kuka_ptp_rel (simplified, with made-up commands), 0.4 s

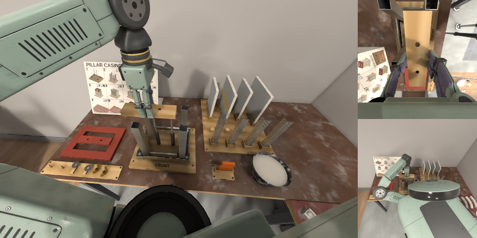R joints -68 118 55 117 49 104 49, 548 -17 266, 1 1 -100, -93 37 0, 47. Torso joints 611. Base. Head -17 47. Camera 233 -23 529, 65 -20 -73, -30 -95 0

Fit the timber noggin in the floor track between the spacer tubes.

PTP_REL {A1 3.03, A2 -1.25, A3 -2.83, A4 2.66, A5 -1.36, A6 0.87, A7 -6.55}
GRIP(34.4)
